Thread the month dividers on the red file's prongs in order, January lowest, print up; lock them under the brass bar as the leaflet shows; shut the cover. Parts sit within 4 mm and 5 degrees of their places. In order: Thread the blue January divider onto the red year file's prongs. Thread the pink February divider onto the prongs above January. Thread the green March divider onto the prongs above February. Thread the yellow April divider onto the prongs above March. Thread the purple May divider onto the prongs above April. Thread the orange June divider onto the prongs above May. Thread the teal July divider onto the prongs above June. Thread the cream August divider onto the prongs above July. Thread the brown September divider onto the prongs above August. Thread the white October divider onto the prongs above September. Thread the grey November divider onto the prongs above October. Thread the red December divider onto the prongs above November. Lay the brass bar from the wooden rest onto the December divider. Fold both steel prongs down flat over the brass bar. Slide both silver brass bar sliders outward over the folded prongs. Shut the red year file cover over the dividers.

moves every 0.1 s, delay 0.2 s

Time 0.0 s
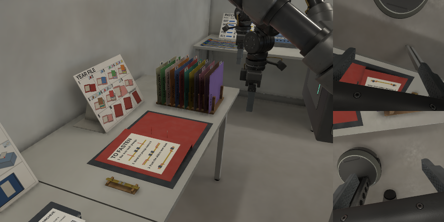C526 R585598593500600500529500596110e643502594 L572607485500600500471500404110e542507439

hold
R500498500 L500498500
R500494500e500494500 L500494500e500494500
R500488500e500488500 L500488500e500488500
R500481500e500481500 L500482499e500482500
R500476499e501478499 L500477499e500478499
R500473499e501475498 L500473499e501475498
R500474499e501476499 L500473500e501475498
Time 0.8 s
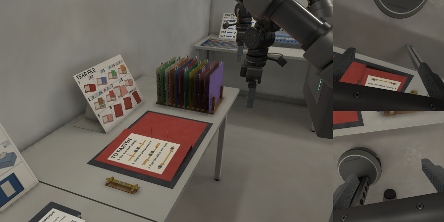C526 R585594593500600500529500596110e643497594 L572603485500600500471500404110e542503439

R500475500e501477499 L500475500e501476499
R500478500e500479500 L500479500e500479500
R500480500e500479501 L500480500e500480501
R500480500e500478501 L500479500e499479501
R500478500e500477500 L500477500e500477501
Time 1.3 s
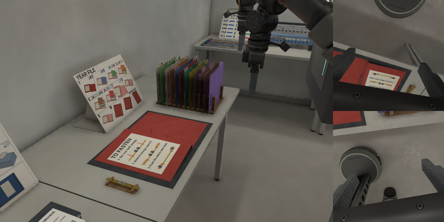C526 R585581593500600500529500596110e643486593 L572590485500600500471500404110e543491438

R501477500e500477500 L501477500e500477500
R500476499e500477500 L501477499e500477500
R500477499e500477500 L500477499e500477500
R500477500e500477500 L500477500e500477500
R500477500e500477500 L500477500e500477500
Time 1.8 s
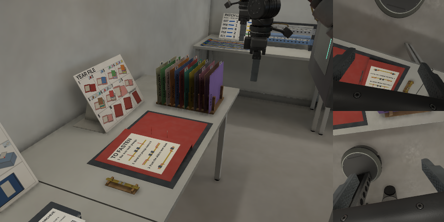C526 R585570593500600500529500596110e643475594 L572579485500600500471500404110e543480438

R500477500e500478500 L500478500e500478500
R500478500e500478500 L500478500e500478500
R500478500e500478500 L500479499e500478500
R500479499e500478501 L500479499e500479501
R500482499e498480502 L500482500e499481502
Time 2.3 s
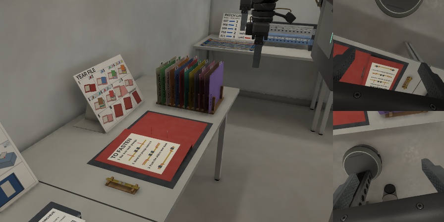C526 R585559593500600500529500596110e643464594 L572568485500600500471500404110e543469438

R500488499e498485503 L500488500e499486503
hold
hold
hold
hold
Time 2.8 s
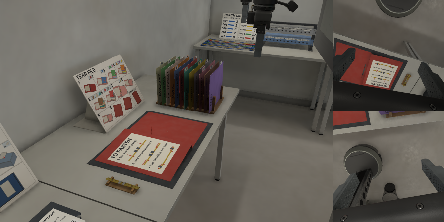C526 R585552592500600500529500596110e643455594 L572561485500600500471500404110e542461439

hold
hold
B500500495
B500500487
B500500476
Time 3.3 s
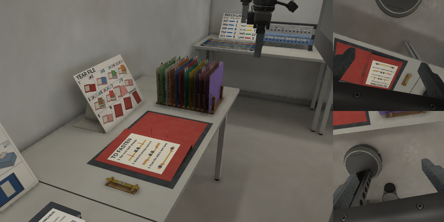C526 R585552592500600500529500596110e643455594 L572561485500600500471500404110e542461439

R502500501 B500500466
B500500457
R503500501 L502499501 B500500449
B500500441
B500500434
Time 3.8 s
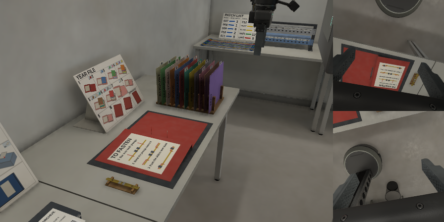C526 R601552598500600500539500592110e656455594 L576561493500600500461500408110e542461448

B500500428
R501499500 B500500422
L501500500 B500500418
B500500416
R501500499 B500500414
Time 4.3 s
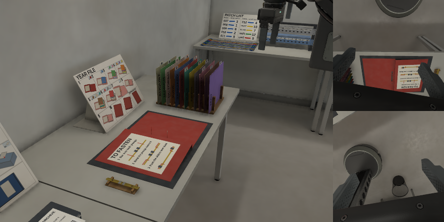C526 R639552604500600500560500580110e690456587 L588561508500600500439500420110e544461472

B500500414
B500500413
B500500416
B500500418
B500500422
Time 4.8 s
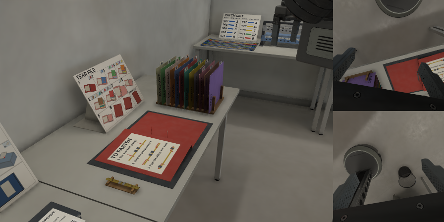C526 R686552598500600500582500558110e728456567 L608561522500600500418500442110e555461501

B500500429
B500500435
R498499500 B500500442
B500500448
B500500458
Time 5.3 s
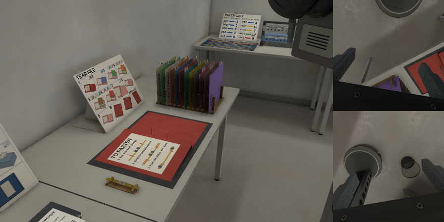C526 R722552583500600500594500535110e756456540 L628561529500600500406500465110e571461523

B500500467
R498500500 B500500477
L498500500 B500500487
R497499501 B502500496
R498499501 B508500500
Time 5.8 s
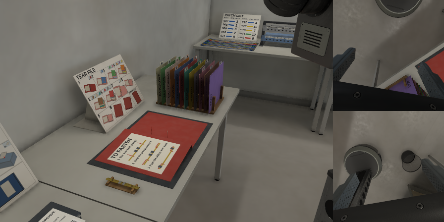C526 R737552572500600500597500523110e767456523 L638561530500600500403500477110e582461533

B518500501
B530500500
B540500500
B549500500
B556500501
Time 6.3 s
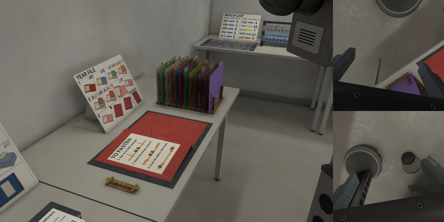C526 R736551577500600501597500522110e766455529 L636561535500600500403500478110e581461540

B562500500
B567500500
B571500500
B573500501
B573500500
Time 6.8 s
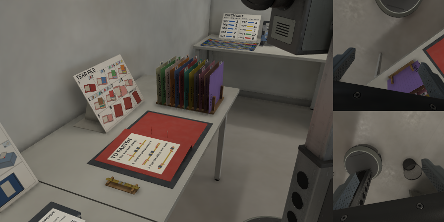C526 R729552610500600500597500522110e760456557 L629561568500600500403500478110e575461568

B571500500
B567500500
B561500500
B555500500
B548500500
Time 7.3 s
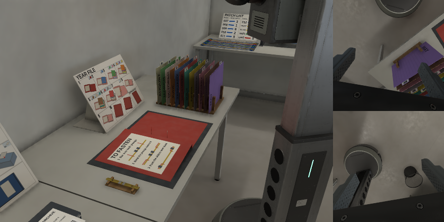C526 R721552646500600500597500522110e751455593 L621561604500600500403500478110e567461604

L500499498 B538500500
B528500500
B518500500
B507500501
B501500506
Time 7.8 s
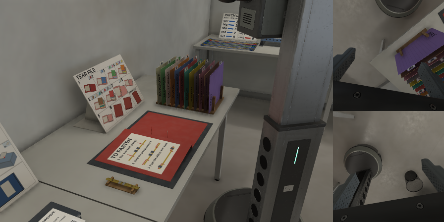C526 R716552666500600500597500522110e746455615 L616561625500600499403500478110e561461626

B500500515
B502500527
R497500503 B503500537
R496501505 B504500547
L497501503 B505500556
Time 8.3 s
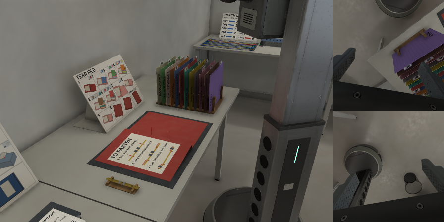C526 R710552670500600501596500527110e743455622 L612561624500600500404500473110e558461626

B506500564
R499498498 B507501570
B507501575
R499500500 L499500499 B507501581
B507501583
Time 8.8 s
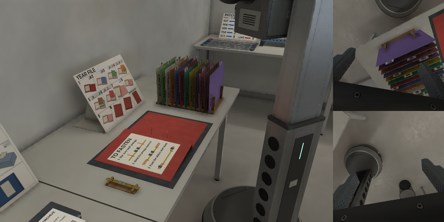C526 R679552690500600500588500547110e724455648 L594561623500600500412500453110e542461614

B508501585
R499499499 B508501585
B508501585
B507501580
B507501578
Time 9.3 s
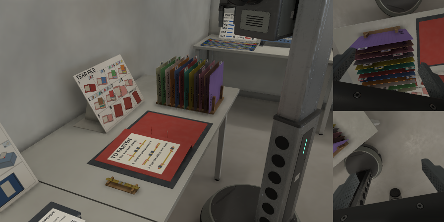C526 R632552705500600500570500572110e688455677 L571561615500600500430500429110e524461590

B506501573
B506501566
B505501559
B505501550
B504501541
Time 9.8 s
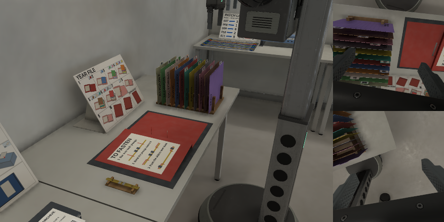C526 R589552705500600500549500587110e649455693 L553561602500600500451500413110e514461566

R502500500 B503500531
R502500501 B501500520
R503500501 L502499501 B500500510
hold
R503500500
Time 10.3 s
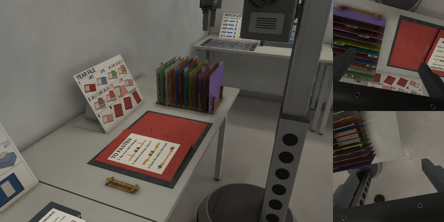C526 R570552701500600500538500592110e628455697 L546561595500600500462500408110e512461553

hold
hold
hold
R515491499501496505460 L492511488501494497500
R531482499501493510460 L484523478503488493500
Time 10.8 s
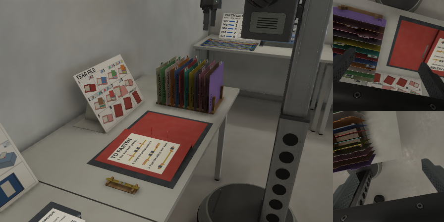C526 R571552701500600500538500592110e628456697 L547561595500600500462500408110e512461552

R539477496501490514460 L480530470503484491500
R537479494502490514460e577519484 L481529470503484492500
R533483493502489514460e571512474 L479530469503484492500
R532489494502489515460e567509464 L476532469504484491500
R530497495502488515460e565519465 L474533467504483490500
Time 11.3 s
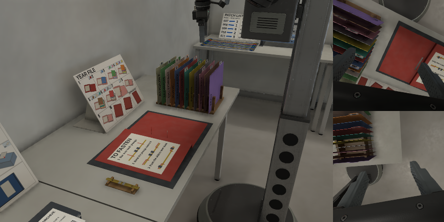C526 R584544701483599501527504596073e656462695 L540571586510599505480507402110e498472541

R528508496502488516470e559530469 L474534467504482490500
R524518496501487516500 L476533467504482490500
R520528496501488517500 L476534468504482490500
R514534495501489517500 L476533469504482491500
R507538493501490517500 L474533469503482491500e497537435
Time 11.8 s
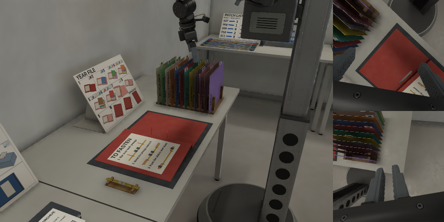C526 R599546699455589496503506600014e687474680 L527589568524595518514515402110e482492513

R500541491501491517500 L474533468503482491500e503533436
R492544489501491517500 L474533468504483490500e508531437
R485546488501491517500 L474533468504482490500
R477546486500489516500 L473533468504482490500
R471545486499488513500 L474534469504482491500
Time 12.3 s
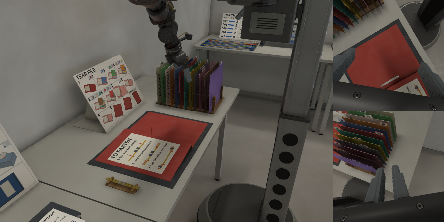C526 R599566695432572488485503599014e700494674 L515605552532589532545516412110e481510480

R466543487499486509500 L473533469504482491500
R463542488500484506500e461527545 L473533469503482490500e512514475
R461540490501482503500 L472534468504482490500e517520472
R460537493502481501500 L472533469504482491500e518524474
R460532495502480499500 L473533467504482491500
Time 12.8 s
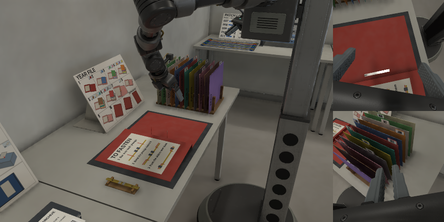C526 R584588688425558469462499592014e690511689 L502622537534581548572511431110e489522458

R460528496503480497500 L473533468504482491500
R458524499503480496500 L473534467504482490500
R456521501503481495500 L477528473503485492500
R456519500503481494500 L487515485
R457516499504482493500 L496504496500497499500
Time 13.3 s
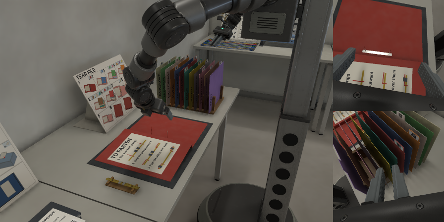C526 R564602686441562448433497574014e657517710 L489638520529572563590501457110e497534449

R459513499504481493500e425501509
R462510501504482493500e425497504
R465507502505482493500
R472504502505485494500
R485501501
